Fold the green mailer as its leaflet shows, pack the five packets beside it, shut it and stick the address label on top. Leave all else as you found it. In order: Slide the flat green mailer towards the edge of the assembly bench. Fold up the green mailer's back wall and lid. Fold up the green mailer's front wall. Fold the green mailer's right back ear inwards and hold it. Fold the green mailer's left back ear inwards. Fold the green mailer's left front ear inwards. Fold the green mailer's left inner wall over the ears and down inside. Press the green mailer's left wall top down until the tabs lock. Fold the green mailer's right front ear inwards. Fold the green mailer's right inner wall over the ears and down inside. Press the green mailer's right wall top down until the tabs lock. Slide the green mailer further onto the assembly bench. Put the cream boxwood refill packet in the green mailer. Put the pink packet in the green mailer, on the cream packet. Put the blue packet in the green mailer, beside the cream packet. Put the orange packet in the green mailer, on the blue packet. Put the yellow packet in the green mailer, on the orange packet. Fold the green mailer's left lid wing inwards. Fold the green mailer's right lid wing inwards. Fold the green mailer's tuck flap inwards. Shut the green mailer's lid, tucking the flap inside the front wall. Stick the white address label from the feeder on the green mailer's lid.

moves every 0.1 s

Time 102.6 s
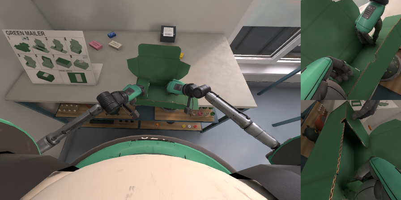C562 R530646341498592540409482536000t515538622i521550625m505549623r488548621l473551608e598586246 L484632320510598516439519423064t515492625i521413625m504414624r487413622l473415610e398585242 E502560

L489504511494530504500t500498500i500502500m500495502r500502500l499497499
L491504514494529505500l499498499
L493505517494529506500m500500501l499497499
L494506520494530507500t500501500m500502500
L496506521495530507500m499503500
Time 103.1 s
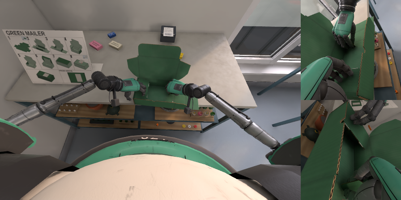C562 R530646341498592540409482536000t515538622i521550625m505549623r488548621l473551608e598586247 L481632326505600504407506465063t515490625i521415625m505410626r488415622l472413609e393574264 E502560

L497505519496525506500t500498500i500503500m499503499r500503500l500502500
L499505514497515504500m499505500
L499506510498508502500t500496500i500505500r500505500l500505500
R500522495 L499507509499504501500t500496500m500505500r500504500
L498508509499504500500t500496500i500505500m500509500r500505500l500505500
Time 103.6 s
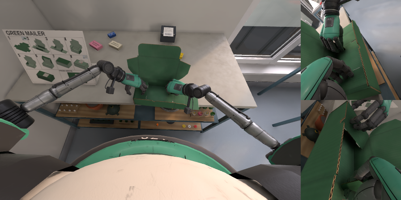C562 R530646341498592540409482536000t515538622i521550625m505549623r488548621l473551608e598586247 L481634332501600500400501491055t515487625i521420625m504414626r488418622l472418609e399574273 E502560

L498508509499504501500t500496500i500504500m500500499r499500500
L498507508499503501500t500496500i500505500m500499500r500499500l500505500
L498507506499503501500t500496500i500499500r500498500
L498507505500503501500t500496500i499500500l500505500
L499507504500503501500t500496500i499500500
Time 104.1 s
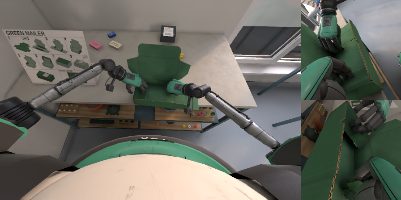C562 R530646341498592540409482536000t515538622i521550625m505549623r488548621l473551608e598586246 L481636334501600500400501499048t515481625i521421625m504415625r488419622l472424609e402575275 E502560

L499507503t500496500i499500500l500505500
L498507503t500496500
Lt500496500l500505500
L498506502t499496500l500504500
L498506502t499496500l501505500
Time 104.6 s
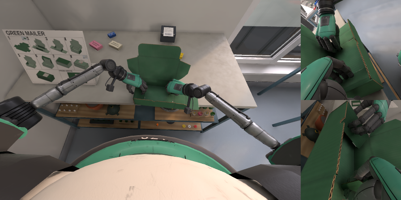C562 R530646341498592540408482536000t515538622i521550625m505549623r488548621l473551608e598586246 L481637334501600500400501500043t515476625i521421625m504415625r488418622l472431609e403575275 E502560

L498506502t500496500l501500500
L497506502t500496500
L497507502t500496500
L497507502t500496500
L497507502t500496500
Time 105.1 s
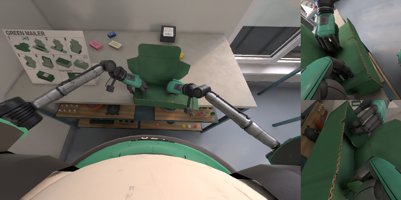C562 R530646341498592540408482536000t515538622i521550625m505549623r488548621l473551608e598586246 L481638334501600501400501500037t515470625i521421625m504415625r488418622l473430609e403576275 E502560

L497508502t500496500
L498510502499500502500t500496500l499500500
L498510501499500503500t500494498i500504500m500502500r500501500l499492500
L499510501498499503500
L499509502498499503500t501494498i500505500m500503500l500497500
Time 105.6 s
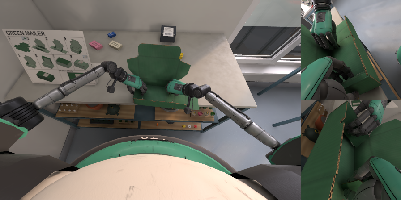C562 R530646341498592540408482536000t515538622i521550625m505549623r488548621l473551608e598586246 L480640334498600500400498501032t515466624i521422625m504416625r488419622l472423609e404576276 E502560

L500508502499500503500t501494498i500505500r500501500l500499500
L500507501t501493498m500502500r500501500
Lt501492497i500504499m500502499r500501500
Lt501490497i500504499r500502500l500501500
L500504501499500501500t502490497i500504499m500502499
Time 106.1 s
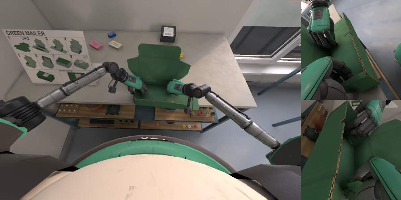C562 R530646341498592540408482536000t515538622i521549625m505549623r488548621l473551608e598586246 L480642334496600500400496501027t515465623i521425625m504419625r488420622l472423609e405576276 E502560

Lt502489497i500505500r500502500
Lt502489496r500502500
Lt502488496i500506499m500501500r500502500
Lt502486495i500506499m500502500r500502500
L501503501t502486495i500506499r500502500l500501500
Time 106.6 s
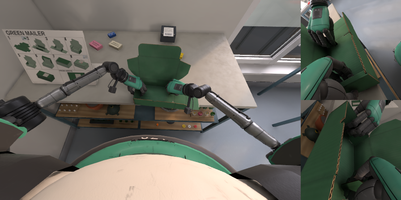C562 R530646341498592540408482536000t515538622i521549625m505549623r488548621l473551608e598586246 L480642334495600500400495501024t515463623i521427625m504421624r488423622l473423609e405576276 E502560

Lt502485495i500506499r500503500
Lt502484495i500507499m500502500
Lt503483494i500507499r500503499l500501500
Lt503482493i500508498m500502499r500503499
Lt503481492i500508498m500503499r500503499l500501500
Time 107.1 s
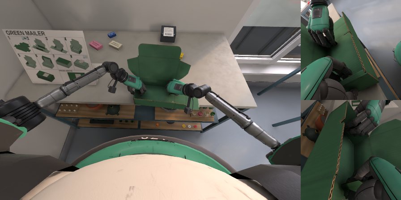C562 R531646341498592540408482536000t515538622i521549625m505549623r488548621l473551608e598586246 L480642335495600500400495501019t515461623i521430625m504424624r488426621l473425609e405576276 E502560

Lt503480492i500508498m500503500r500502500l500501500
Lt503479491r500502500
Lt503478491i500508498r500502500l500501500
Lt503477490i500508498m500502500r500503500l500501500
Lt504477490i500508498
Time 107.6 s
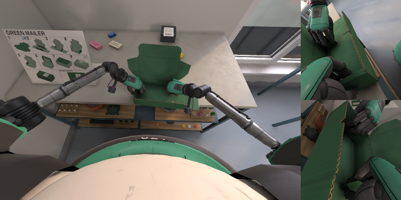C562 R531646341498592540408483536000t515538622i521549625m505549623r488548621l473551608e598586246 L479642335494600500400494501013t515458622i521434624m505427624r488429621l473426609e405576276 E502560

Lt504476489i500508498m500502499r500503500l500502500
Lt504476488m500502499r500503500
Lt504475488i499507498r500501500
Lt504475487i499507498r500498500l500501500
Lt504474486m500501500r500497501
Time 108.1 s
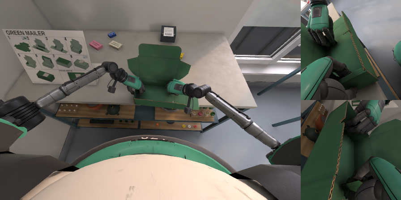C562 R531646341498592540408483536000t515538622i521549625m505549623r488548621l473551608e598586246 L479642335494600500400494501008t515456622i520437623m505430623r488432621l473428609e405576276 E502560

Lt504473486i500507498r500499500
Lt505473485i500508497m500501500r500502500
L506502501t505472484m500501500
Lt505471484i500509497
L505502501t505471483i500510497m500501500r500498500
L505503501t505471483r500497500
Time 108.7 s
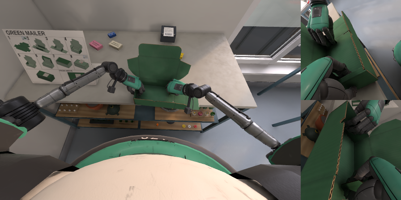C562 R531646341498592540408483536000t515538622i521549625m505549623r488548621l473551608e598586246 L478642335494600500400494501006t515455622i521437623m505431623r488431621l473428609e405576276 E502560

L505503501t505468481i499514495m500504499r500505499l500502500
Lt505467481i499515494r500505499
L505503501t505467480i499516494m500504499l500502500
Lt506466479r500504499l500502500
Ll500502500
hold
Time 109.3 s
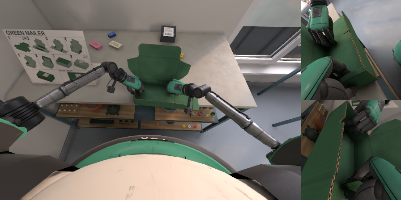C562 R531646341498592540408482536000t515538622i521549625m505549623r488548621l473551608e598586246 L478642335495600500400495501004t515454622i520437623m505434623r487432621l473431609e405576276 E502560

hold
L505505501500499501500l499500500
L505506501500499503500t506466479r501505499
L505508501500500504500
L504510501500500504500t506467480
L504511501500500503500t506464477l500499500
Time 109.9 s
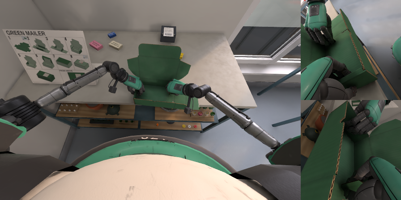C562 R531646341498592540408482536000t515538622i521549625m505549623r488548621l473551608e598586247 L478642335490600501400490501004t515455622i520437623m505434623r488433621l472431609e405576277 E502560

L503513501499499504500
L503514501499499504500
L503515501499500504500l500501500
L502515501499500503500
R499523495 L502515501
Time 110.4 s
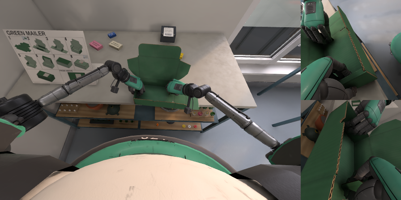C562 R531646341498592540409482536000t515538622i521550625m505549623r488548621l473551608e598586247 L478643335486599502401486501004t515455622i520438623m505434622r488433621l472431609e406576279 E502560

hold
hold
L502515501499499504500
L501515501499499506500
R500523495 L501515501500500507500
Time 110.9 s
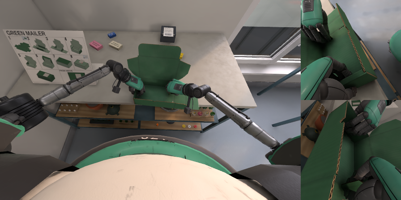C562 R530646341498591540409482536000t515538622i521550625m505549623r488548621l473551608e598586247 L478643335482598502402482500004t515455622i520438623m505434622r488433621l472431609e407576279 E502560

L500516501500500508500
L499516501499500508500
L499516501499499508500
L498517501499499508500
L497517501499500507500
